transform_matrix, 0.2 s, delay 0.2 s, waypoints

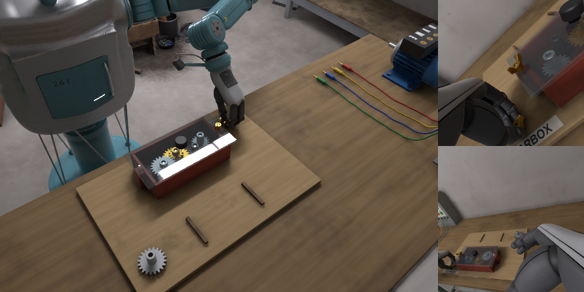R 436 -205 294, -12 82 -56, 98 0 -21, 96, tips 15 -12 123, 21 106 124, 4 106 125. L 549 269 27, 0 0 -100, -99 -11 0, 5, tips 16 -37 125, 24 -59 125, 6 -55 126. Camera 1074 -132 655, -55 39 -74, 56 83 3
right matrix: 0.171 0.978 -0.118 0.436 0.571 -0.001 0.821 -0.205 0.803 -0.208 -0.558 0.294; gripper: 0.096; thumb: 0.015 -0.012 0.123; index: 0.021 0.106 0.124; middle: 0.004 0.106 0.125
left matrix: 0.110 -0.994 0.000 0.549 -0.994 -0.110 0.005 0.269 -0.005 -0.001 -1.000 0.027; gripper: 0.005; thumb: 0.016 -0.037 0.125; index: 0.024 -0.059 0.125; middle: 0.006 -0.055 0.126

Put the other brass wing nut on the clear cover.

right matrix: 0.171 0.978 -0.118 0.436 0.571 -0.001 0.821 -0.204 0.803 -0.207 -0.559 0.294
left matrix: 0.108 -0.994 0.001 0.549 -0.994 -0.108 0.003 0.269 -0.003 -0.001 -1.000 0.064; gripper: 0.000; thumb: 0.016 -0.046 0.122; index: 0.023 -0.055 0.124; middle: 0.006 -0.051 0.124
